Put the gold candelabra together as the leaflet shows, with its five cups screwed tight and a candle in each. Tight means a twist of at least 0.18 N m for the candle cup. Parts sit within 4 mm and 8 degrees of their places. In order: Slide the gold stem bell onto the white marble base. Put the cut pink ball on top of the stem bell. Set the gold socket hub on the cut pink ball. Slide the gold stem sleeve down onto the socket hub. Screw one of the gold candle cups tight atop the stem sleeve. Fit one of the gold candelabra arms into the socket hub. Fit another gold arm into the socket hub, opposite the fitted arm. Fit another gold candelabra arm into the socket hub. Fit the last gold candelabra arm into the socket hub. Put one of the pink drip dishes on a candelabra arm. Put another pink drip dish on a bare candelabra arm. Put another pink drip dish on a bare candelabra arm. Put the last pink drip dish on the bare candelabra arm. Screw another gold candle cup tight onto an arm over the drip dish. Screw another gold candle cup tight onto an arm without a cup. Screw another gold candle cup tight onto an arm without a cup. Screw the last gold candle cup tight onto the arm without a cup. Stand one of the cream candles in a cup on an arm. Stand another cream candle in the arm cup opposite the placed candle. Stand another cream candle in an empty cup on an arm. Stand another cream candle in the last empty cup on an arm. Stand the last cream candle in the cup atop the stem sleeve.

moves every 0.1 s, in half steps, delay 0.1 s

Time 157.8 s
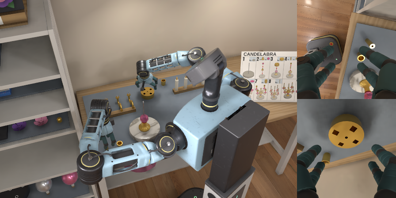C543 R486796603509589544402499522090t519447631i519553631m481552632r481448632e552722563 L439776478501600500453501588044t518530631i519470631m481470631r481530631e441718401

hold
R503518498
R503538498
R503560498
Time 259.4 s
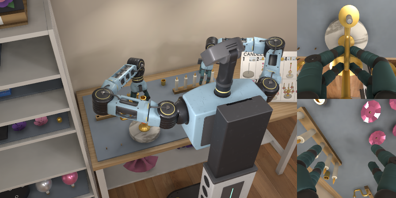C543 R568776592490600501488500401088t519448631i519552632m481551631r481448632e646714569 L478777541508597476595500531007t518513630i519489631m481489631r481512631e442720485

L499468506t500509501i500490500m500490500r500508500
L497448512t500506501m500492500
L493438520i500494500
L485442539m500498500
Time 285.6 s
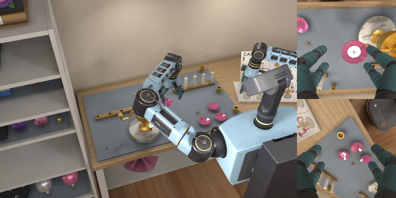C543 R617761555490599503468499405088t519448631i519552632m481551631r481448632e690713517 L519763539497600499404497474070t519543631i519457631m481456631r481543631e487708469

L630500506500528497500
L625518506500528497500
L616546504500528497500
L604576504502530499500
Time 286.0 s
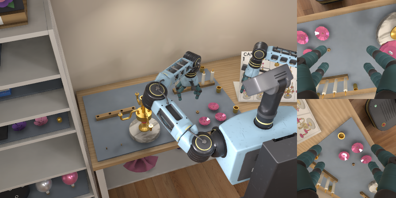C543 R617761555491600503468499405088t519448631i519552632m481551631r481448632e690713517 L542764540498600499400498490070t519543631i519457631m481456631r481543631e496707477

L594604504500530497500
L582616503502530496500
L572618503502530496500e548554536
L556602500503526498500e542546529
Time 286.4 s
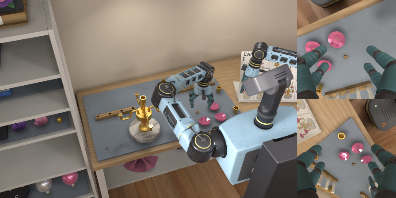C543 R617761555491600503468499405088t519448631i519552632m481551631r481448632e690713517 L559782541499600499400499509070t519543631i519457631m481456631r481543631e506714486

L540578500502520499500
L523550500502512499500
L509526498
hold
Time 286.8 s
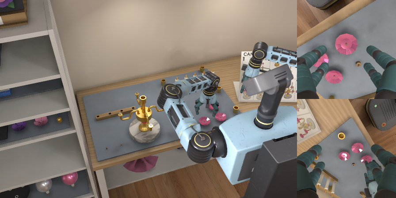C543 R617761555491600503468499405088t519448631i519552632m481551631r481448632e690713517 L566795542499600500402499520070t519543631i519457631m481456631r481543631e512721490

hold
L499498498502500499500
L499498498
hold
hold
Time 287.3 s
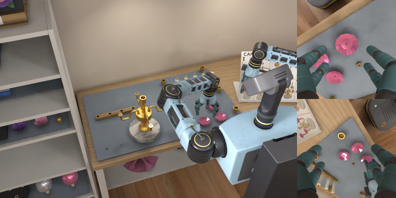C543 R617761555491600503468499405088t519448631i519552632m481551631r481448632e690713517 L566796542500600501402500521070t519543631i519457631m481456631r481543631e512722490

R498498497 L496500498
hold
hold
R498498497
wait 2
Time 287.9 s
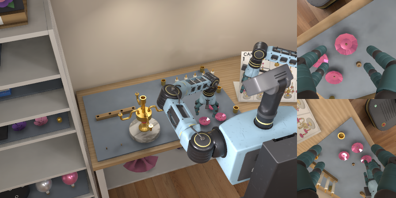C543 R617761555491600503468499405088t519448631i519552632m481551631r481448632e690713517 L566796542500600501402500521070t519543631i519457631m481456631r481543631e512722490

L498516494
L497536492500502500500
L498558491
L498570494
L499566496500500500500
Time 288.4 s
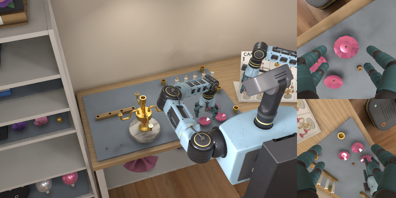C543 R617761555491600503468499405088t519448631i519552632m481551631r481448632e690713517 L566801541500600500402500521070t519543631i519457631m481456631r481543631e512724490

L498552497
L499530498
hold
hold
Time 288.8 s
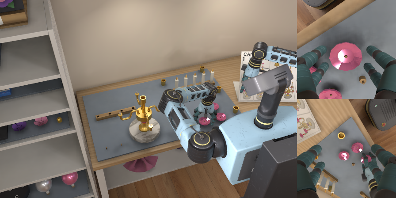C543 R617761555491600503468499405088t519448631i519552632m481551631r481448632e690713517 L565811541500600500402500521070t519543631i519457631m481456631r481543631e514730491

hold
Lt499494500i500506500m500506500r500494500
Lt499488500i500512500m500512500r500488500
Lt500488500i500512500m500512500r500488500
Lt500489500i500511500m500512500r500489500
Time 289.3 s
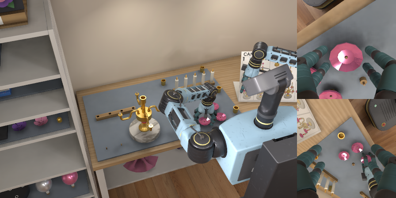C543 R617761555491600503468499405088t519448631i519552632m481551631r481448632e690713517 L566812541500600500402500521061t518538631i519461631m481461631r481539631e514730491

Lt500497499i500505499m500505499r500495499
Lt500494499i500512498m500511498r500489498
Lt500490497i500518496m500517496r500484496
Lt500490498i500517497
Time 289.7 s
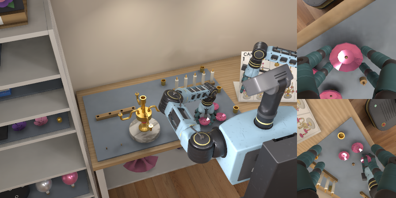C543 R617761555491600503468499405088t519448631i519552632m481551631r481448632e690713517 L566812541500600500402500521050t519533631i519466631m481466631r481533631e514730491

L499496496
L499480496
L496460495r500485497
L487432492500498500500
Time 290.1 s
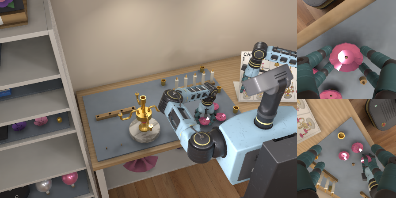C543 R617761555491600503468499405088t519448631i519552632m481551631r481448632e690713517 L566811541500600500402500521048t519532630i519467631m481467631r481532631e514729491

L472408486500494500500
L456386478500490500500
L441374472500484500500
L429370466500480500500
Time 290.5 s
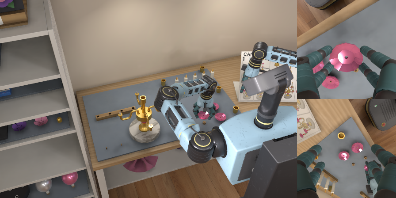C543 R617761555490600502468499405088t519448631i519552632m481551631r481448632e690713517 L562796539500600501402500518048t519532630i519467631m481467631r481532631e507721488

L421370462500478500500
L412380457499476498500e434444432
L401392452497476500500
L386416446498476501500
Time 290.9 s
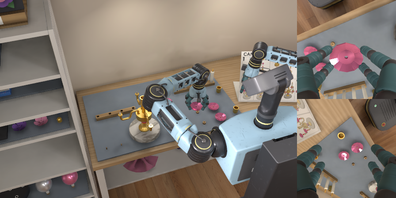C543 R617761555490600502468499405088t519448631i519552632m481551631r481448632e690713517 L548773533500600502400500506048t519532630i519467631m481467631r481532631e495710477

L374440440498478501500
L363468436500478500500
L359486434498476501500
L358498432498476501500
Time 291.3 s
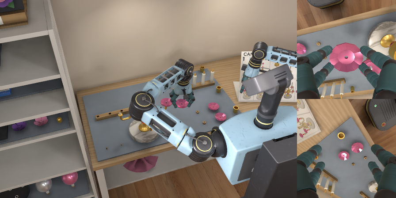C543 R617761555490600502468499405088t519448631i519552632m481551631r481448632e690713517 L527761524500600502400501492048t519532630i519467631m481467631r481532631e481707460

L361502433498476501500
L368504435498478501500
L380508441500480503500
L409516456500484503500
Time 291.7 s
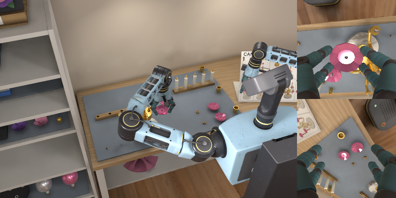C543 R617761555491600503468499405088t519448631i519552632m481551631r481448632e690713517 L502761512501600503403501477048t519532630i519467631m481467631r481532631e472713440

L440524470500488503500
L469520483
hold
L498502497
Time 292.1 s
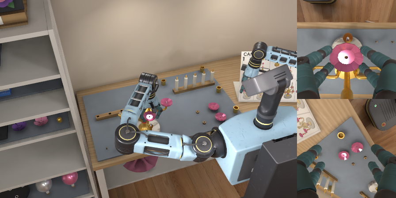C543 R617761555491600503468499405088t519448631i519552632m481551631r481448632e690713517 L489764506500600503405501470048t519532630i519467631m481467631r481532631e470718431

hold
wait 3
L504498499
hold
hold
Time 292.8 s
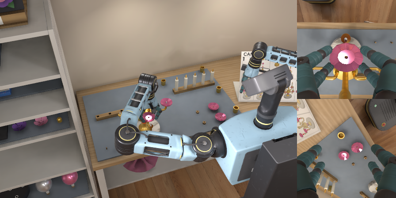C543 R617761555491600503468499405088t519448631i519552632m481551631r481448632e689713517 L489765506499600503405500469048t519532630i519467631m481467631r481532631e470718431

hold
hold
L502500496
L503502490
L505502486
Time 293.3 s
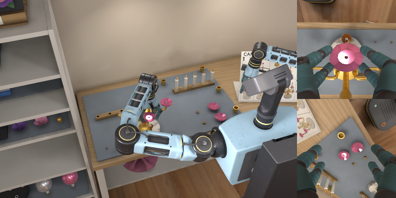C543 R617761555491600503468499405088t519448631i519552632m481551631r481448632e690713517 L489765506499600503405500470048t519532630i519467631m481467631r481532631e470718431

L506502485i501516497m501515497r501485497
L505500486
L505502486i501516497m501515497r501485497
L505502486i501516497m501515497r501485497
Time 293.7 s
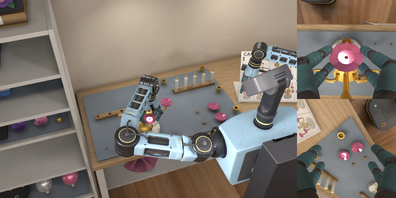C543 R617761555491600503468499405088t519448631i519552632m481551631r481448632e690713517 L490765504499600503405500470048t519532630i519467631m481467631r481532631e470719429

L506502485i501516497m501515497r501485497
L506500485i501516497m501515497r501485497
L506500485i501516497m501515497r501485497
L505502486i501516497m501515497r501485497
